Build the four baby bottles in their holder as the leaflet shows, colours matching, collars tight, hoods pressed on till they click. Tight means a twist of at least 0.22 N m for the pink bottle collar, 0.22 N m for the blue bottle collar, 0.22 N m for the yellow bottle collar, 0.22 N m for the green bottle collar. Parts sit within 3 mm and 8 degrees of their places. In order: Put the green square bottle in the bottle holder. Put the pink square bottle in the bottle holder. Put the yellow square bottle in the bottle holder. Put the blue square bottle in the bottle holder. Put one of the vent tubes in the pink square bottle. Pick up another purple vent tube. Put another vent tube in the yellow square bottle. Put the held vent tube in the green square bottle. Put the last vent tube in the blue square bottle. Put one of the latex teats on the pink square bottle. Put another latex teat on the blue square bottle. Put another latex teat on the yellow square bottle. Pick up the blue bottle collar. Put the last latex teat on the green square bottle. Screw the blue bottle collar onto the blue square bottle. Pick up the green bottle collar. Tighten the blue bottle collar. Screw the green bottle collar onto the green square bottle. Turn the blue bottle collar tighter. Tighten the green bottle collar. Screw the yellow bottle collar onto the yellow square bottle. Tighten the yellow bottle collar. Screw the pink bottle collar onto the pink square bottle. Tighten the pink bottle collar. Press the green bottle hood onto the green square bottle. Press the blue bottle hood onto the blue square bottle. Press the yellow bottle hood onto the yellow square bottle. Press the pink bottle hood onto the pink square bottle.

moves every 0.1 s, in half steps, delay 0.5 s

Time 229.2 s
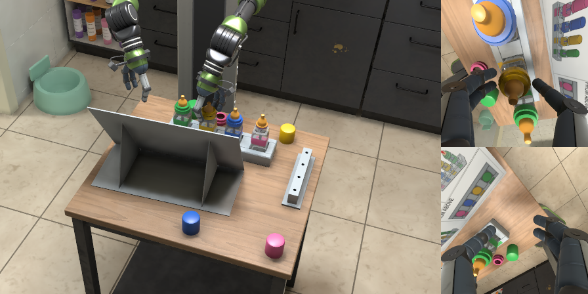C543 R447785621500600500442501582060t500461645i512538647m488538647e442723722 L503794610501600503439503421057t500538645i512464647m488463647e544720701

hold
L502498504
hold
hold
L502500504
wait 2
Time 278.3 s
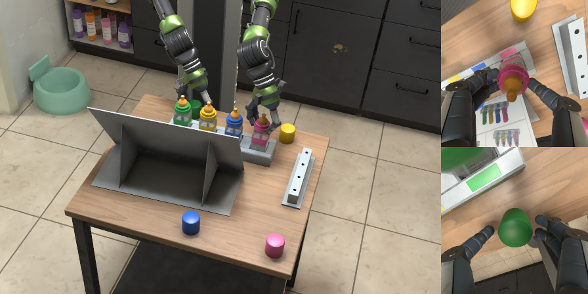C543 R491817643500600500422500563065t500458645i512541647m488541647e446723726 L543794597499600502565502424041t500528645i512469647m488472646e547718692

hold
L500498502498510500500
L500498502498518500500
L500498502498524498500
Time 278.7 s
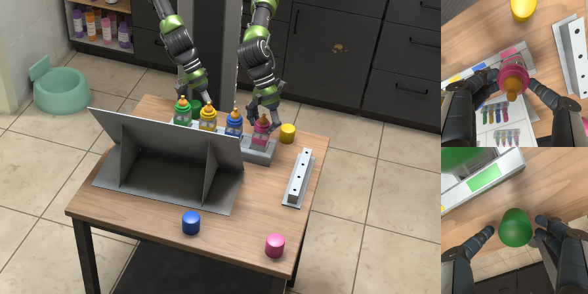C543 R491817643500600500422500563065t500458645i512541647m488541647e446723726 L543794596498600502566503425041t500528645i512469647m488472646e547718692

L500498502500526498500
hold
hold
Lt500477492i500524492m500517495
hold
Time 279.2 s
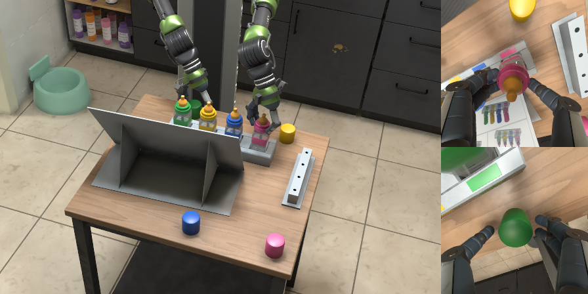C543 R491817643500600500422500563065t500458645i512541647m488541647e446723726 L543794596498600502564503423041t500528645i512469647m488472646e547718692

hold
Rt500505500i500495500m500495500 Lt500488497i500513497m500509498
Lt500499500i500500501m500500501
Rt500505500i500495500m500495500 Lt500501500i500499500m500499500
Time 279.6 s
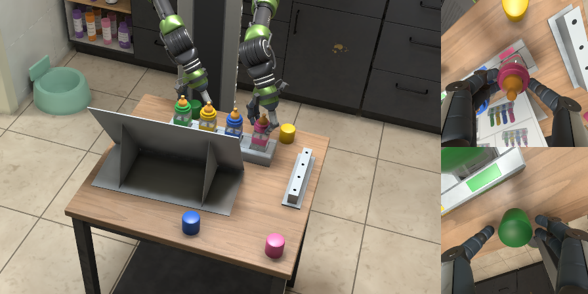C543 R491817643500600500422500563065t500458645i512541647m488541647e446723726 L543794596499600502556503417041t500528645i512468647m488473646e548718693

Rt500505500i500495500m500495500 Lt500502500i500498500m500497500
Rt500505500i500495500m500495500 L502500504t500503500i500497500m500496500
Rt500505500i500495500m500495500 Lt500508500i500493500m500491500
Rt500505500i500495500m500495500 Lt500508500
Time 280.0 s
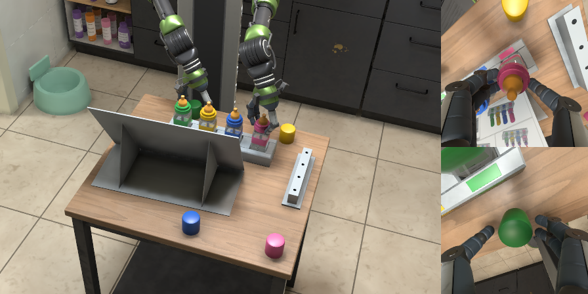C543 R491817643500600500422500563064t500459645i512540647m488540647e446723726 L543794596499600502556502417041t500528645i512468647m488473646e548718693

Rt500505500i500494500m500495500 Li500498499
Rt500499500i500499500m500495500
Rt500504499i500496499m500497499
Rt500514496i500489497m500491497
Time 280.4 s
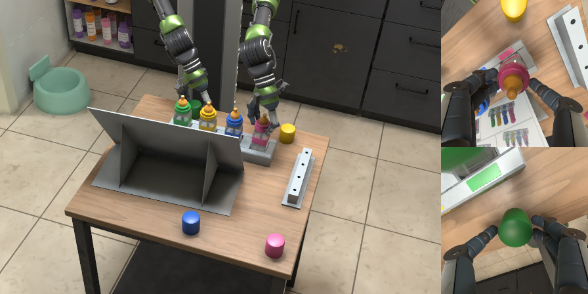C543 R491817643500600500422500563051t500466645i512534647m488534647e446723726 L543794596499600502555502416047t500531645i512465647m488470647e548718693

Rt500524492i500483495m500485495
R500482502t500525491i500481494m500482495 L500486502
R500454502t500524492i500480494m500481495 L500464502498500500500
R498418498 L498436504
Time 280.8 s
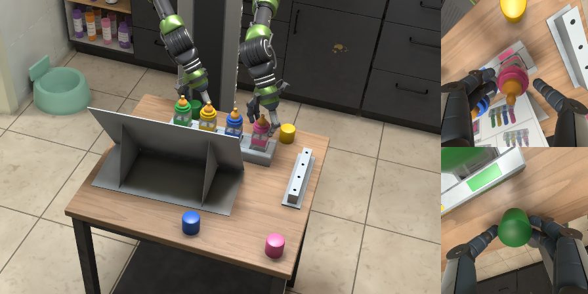C543 R491817643500600500422500563045t500468645i512531647m488529647e446723726 L543794597499600502555502416060t500539645i512462646m488462647e548718693

R498384496 L498414504496502498500
R495362486500502502500 L498408504
R490352475502504502500 L500420504498500498500
R485356453502506502500 L500444502
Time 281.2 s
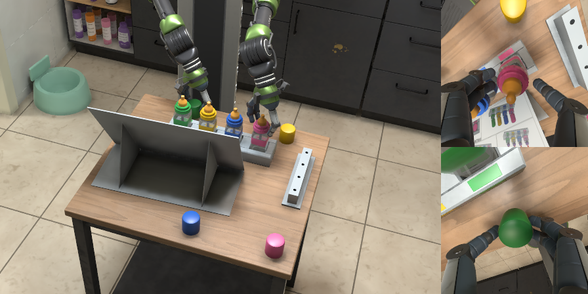C543 R491815643500600500422500563041t500471644i512530646m488529646e446723726 L543793596499600502554502416060t500539645i512462646m488462647e548718694

R478368431502510502500 L500470500
R471392410502514504500
R465422392502516504500
R468460400502514502500
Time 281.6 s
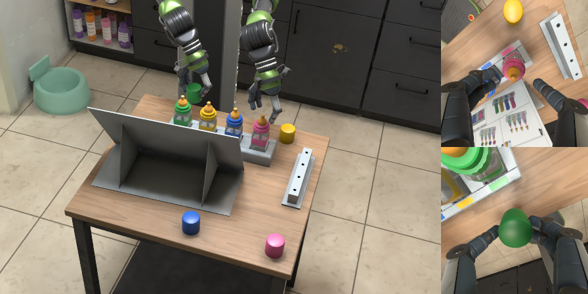C543 R491795642500600500423500563041t500471644i512530646m488529646e443723731 L543780597500600500554500416060t500539645i512462646m488462647e548719697

R476498425502510502500
R486518459500506500500
R493516482
hold
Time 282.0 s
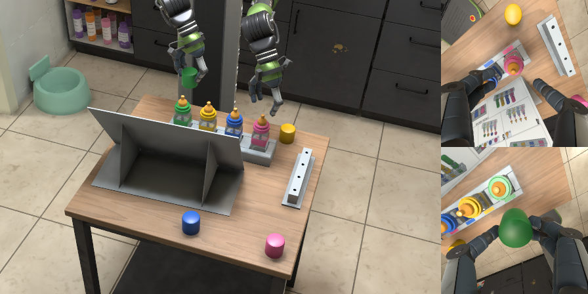C543 R487774629499600501427498568041t500471644i512530646m488529646e446723725 L543774597500600500554500416060t500539645i512462646m488462647e548720697

R498500502
hold
hold
R500502502
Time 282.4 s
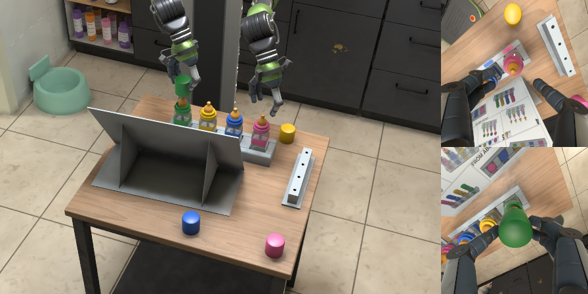C543 R483773617498600502431497572041t500471644i512530646m488529646e448721712 L543775596500600500554500416060t500539645i512462646m488462647e548720697

R500506502
R500510502
R498512504
R498512504
R498514502
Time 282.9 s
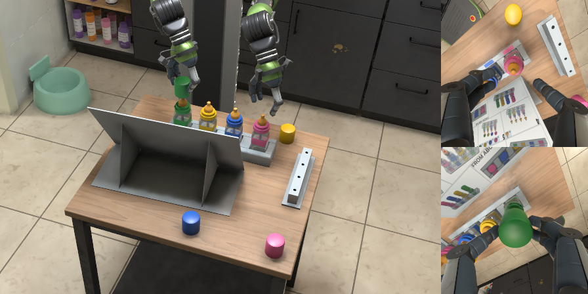C543 R482774616498600502431497573041t500471644i512530646m488529646e448721712 L543774597500600500554500416060t500539645i512462646m488462647e548720697

R500514502
R500514502502500500500
R500512502
R500512502
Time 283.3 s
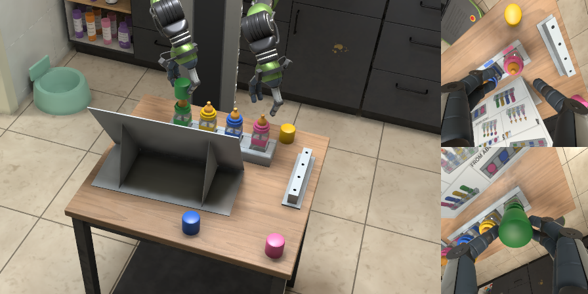C543 R483775616498600502431497573041t500471644i512530646m488529646e448721712 L543774597500600500554500416060t500539645i512462646m488462647e548720697

R498512502
R498512502
R500512502
R500512502
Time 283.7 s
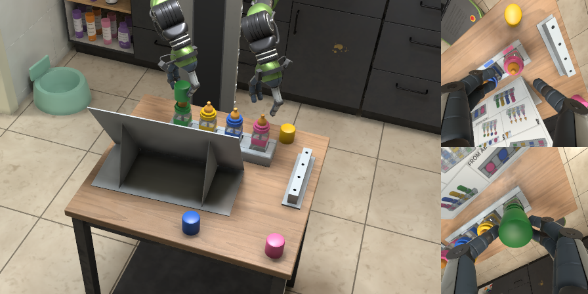C543 R482778617498600502431497573041t500471644i512530646m488529646e448721712 L543774597500600500554500416060t500539645i512462646m488462647e548720697

R500514502
R500514502
R500512502
R500512502
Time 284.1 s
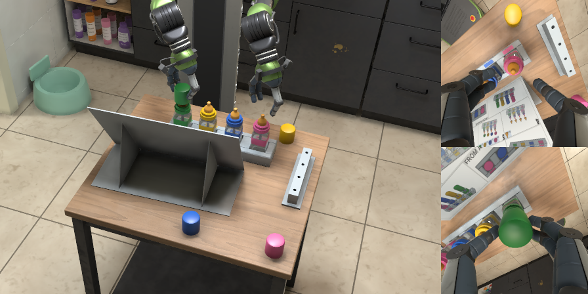C543 R482780617498600503431497573041t500471644i512530646m488529646e448721711 L543774597500600500554500416060t500539645i512462646m488462647e548720697

R500512502
R498514502
R498512502
R498512502
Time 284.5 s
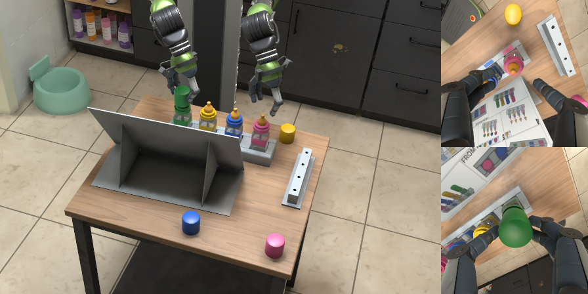C543 R482783617498600503431497572041t500471644i512530646m488529646e448720711 L543774597500600500554500416060t500539645i512462646m488462647e548720697

R500512502
R500516502
R498518504500500500500
R498518504
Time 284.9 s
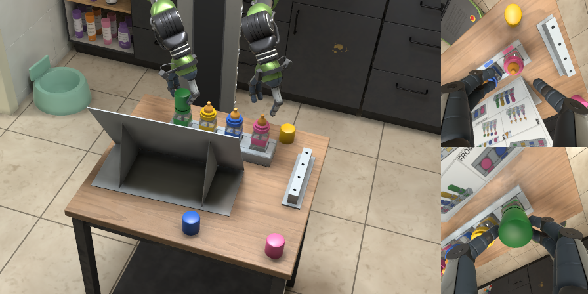C543 R482785617498600503431497573041t500471644i512530646m488529646e449720711 L543774597500600500554500416060t500539645i512462646m488462647e548720697

Rt500522494i500479494
hold
Rt500523493i500480495
hold
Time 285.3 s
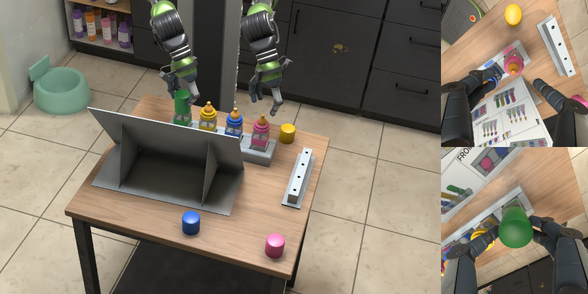C543 R483787616498600502431497573041t500471644i512530646m488529646e449720711 L543774597500600500554500416060t500539645i512462646m488462647e548719697

R500500500500500500500
hold
hold
hold
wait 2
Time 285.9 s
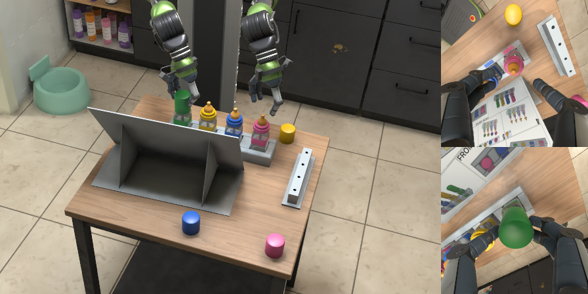C543 R483787616498600502431497573041t500472644i512530646m488529646e449720710 L543774597500600500554500416060t500539645i512462646m488462647e548719697

R500498502
hold
hold
hold
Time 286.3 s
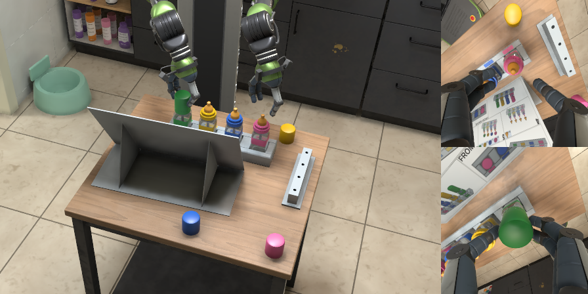C543 R483787616498600502431497573041t500472644i512530646m488529646e449720710 L543774597500600500554500416060t500539645i512462646m488462647e548720697

hold
hold
hold
hold
hold
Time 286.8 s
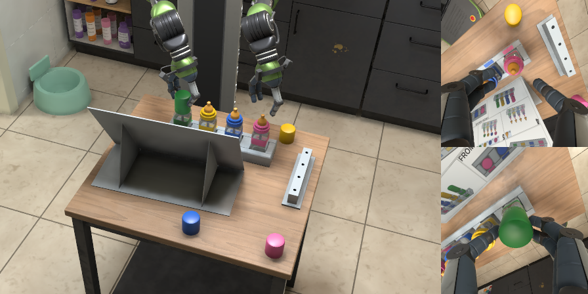C543 R483786616498600502431497572041t500471644i512530646m488529646e449720710 L543775597500600500554500416060t500539645i512462646m488462647e548720697

R498508504500502500500t500512497i500490498m500490498 L528498500498494500500t500503500i500497500m500497500
R496518506t500499500i500499500m500499500 L560498496498486500500
R496518506t500498500i500501500m500501500 L600498494500478500500
R498516506500500500500t500497500i500502500m500502500 L624500491500472500500
Rt500497500i500504500m500504500 L636500490500470498500
R500496502t500493500i500508500m500509500 L634502492500470498500
R498470502t500490501i500508500m500509500 L612502495500476498500
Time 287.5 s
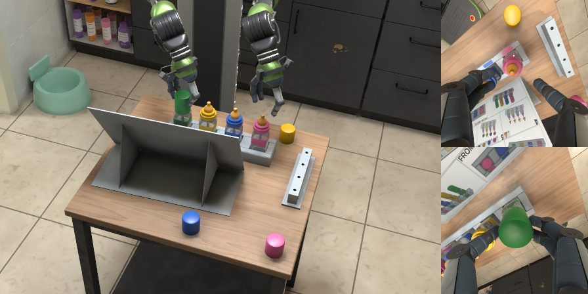C543 R483787616498600502431497573042t500471644i512530646m488529646e449720710 L546774597500600499556500417063t500540645i512461646m488461647e548720697

R498438504t500492501 L584500497500482500500
R491402511 L548500501
R477382525500502500500i500502500 L522498503500494498500
R449404555500506500500
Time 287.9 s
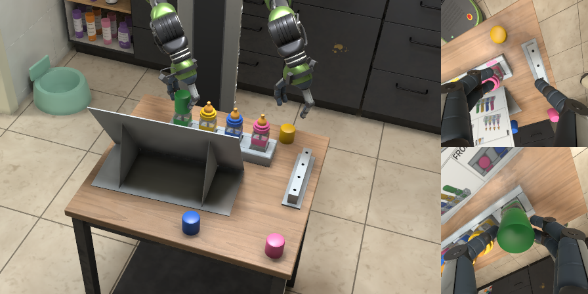C543 R482789616498600502432497573049t500467644i512533646m488532646e449720711 L567775595500600500568500427066t500542645i512459646m488459646e552719695

R421440585500512498500
R400476608498516498500
R395492616498518498500 L496498502
R400514610498520500500
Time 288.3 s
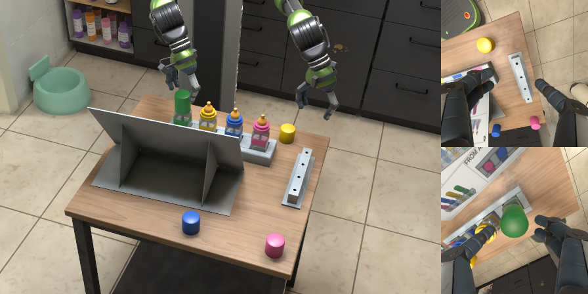C543 R482778617498600502432498573065t500458645i512540646m488540646e448721712 L580775594499600500575500434066t500542645i512459646m488459646e556718692

R416532595500518500500
R444550565500514502500
R470556534
R489544513
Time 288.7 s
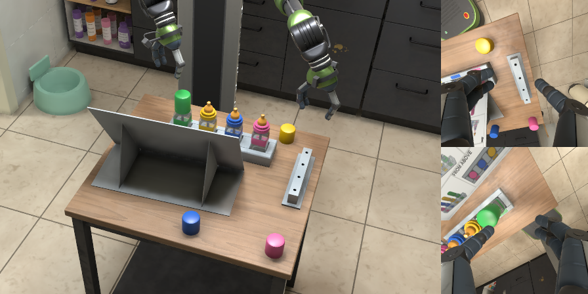C543 R469767631500600501437499578065t500458645i512541646m488540646e444723726 L581775594500600500576500435066t500542645i512459646m488459646e556718691

R496524504500500500500
hold
hold
hold
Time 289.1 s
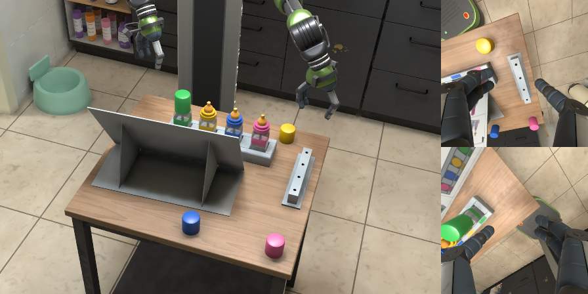C543 R456773646500600500445500583065t500458645i512541646m488540646e442722746 L581775594500600500576500435066t500542645i512459646m488459646e556718691

hold
hold
B500501499
B500504497
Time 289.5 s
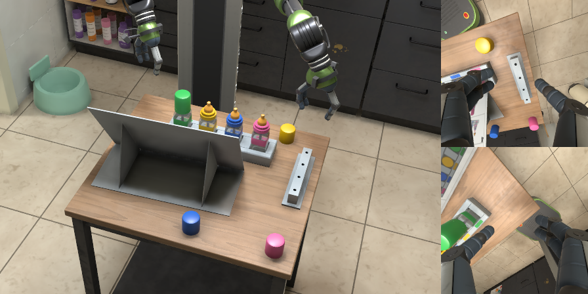C543 R455777646500600500445500584065t500458645i512541646m488540646e442722748 L581775594500600500576500435066t500542645i512459646m488459646e556718691

B499509495
B498515492
B498520488
B498524485
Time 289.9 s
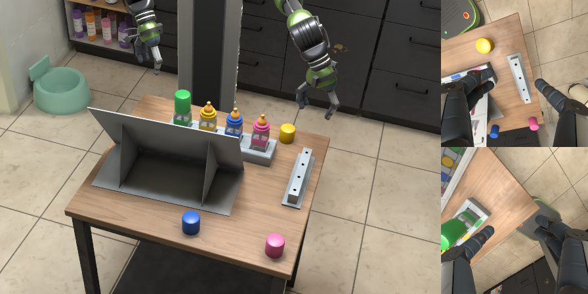C543 R455777646500600500445500584065t500458645i512541646m488540646e442722748 L581775594500600500576500435066t500542645i512459646m488459646e556718691

B498528483
B498533480
B497538477
B497542475
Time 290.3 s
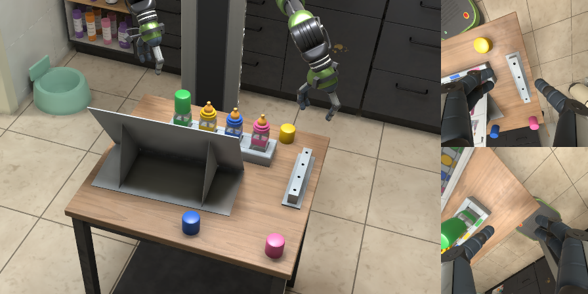C543 R457777647500600500447500585065t500458645i512541646m488540646e446722749 L582775592501600500575499434066t500542645i512459646m488459646e559718691

B497545472
B497549470
B496552468
B496556466
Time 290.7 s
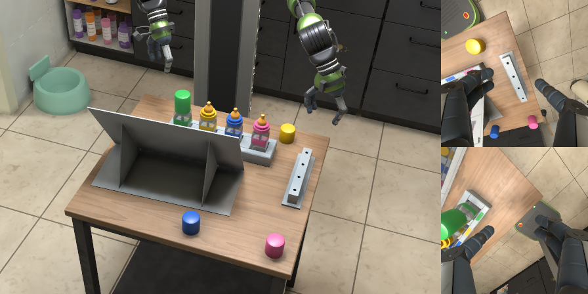C543 R465777649500600500452500587065t500458645i512541646m488540646e458722751 L586775588501600500571499430066t500542645i512459646m488459646e568718687

B496559464
B496561463
B496563461
B496566460
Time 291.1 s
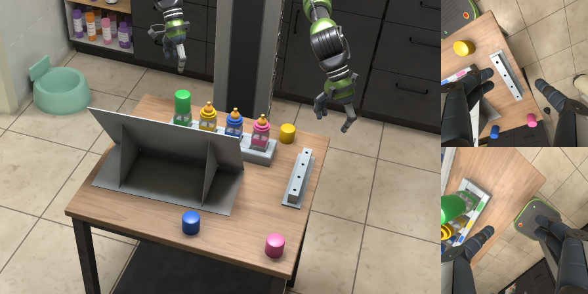C543 R477777652500600500459500591065t500458645i512541646m488540646e478722754 L592775580501600500565499424066t500542645i512459646m488459646e582718681

B496568459
B496569458
B496569457
B496570457
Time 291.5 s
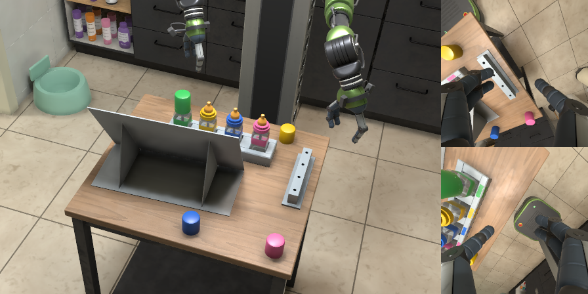C543 R492777654500600500469500595065t500458645i512541646m488540646e503722755 L599775570500600500556499417066t500542645i512459646m488459646e600718671

B496571457
B496571457
B496570458
B496569458
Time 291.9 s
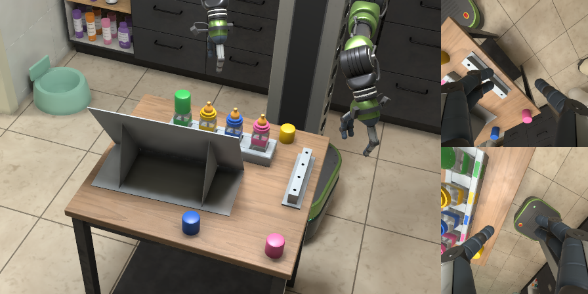C543 R510777654500600500482500598065t500458645i512541646m488540646e533722753 L606775557500600500545499411066t500542645i512459646m488459646e619718658

B496568458
B496567459
B496565461
B496563462
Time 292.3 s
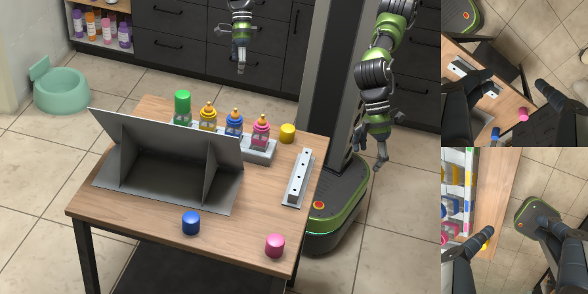C543 R528777651500600500494500600065t500458645i512541646m488540646e564722746 L611775543500600500533500406066t500542645i512459646m488459646e636718641

B497560463
B497558465
B496555467
B496551468
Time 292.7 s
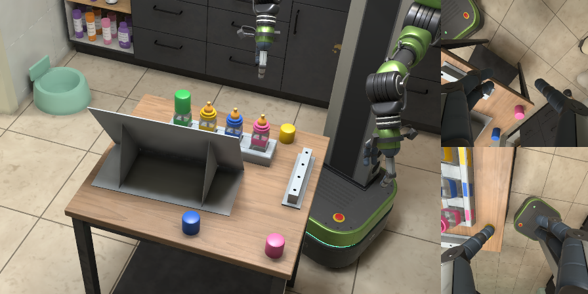C543 R545777647500600500507500600065t500458645i512541646m488540646e593722736 L614775529500600500521500402066t500542645i512459646m488459646e652718623

B497547470
B497544473
B497540476
B497536479
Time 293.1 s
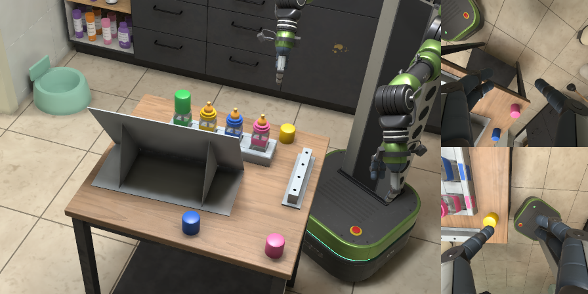C543 R560777641500600500518500598065t500458645i512541646m488540646e617722725 L615775516500600500511500401066t500542645i512459646m488459646e663718606

B497531481
B498527483
B498522486
B499517490
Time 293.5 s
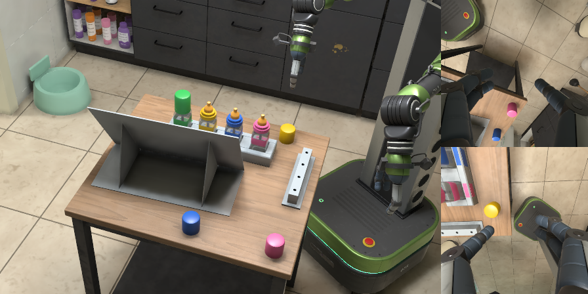C543 R571777635500600500526500597065t500458645i512541646m488540646e636722713 L615775506500600500502500400066t500542645i512459646m488459646e671718591

B499512493
B499508495
B500504497
B502505494
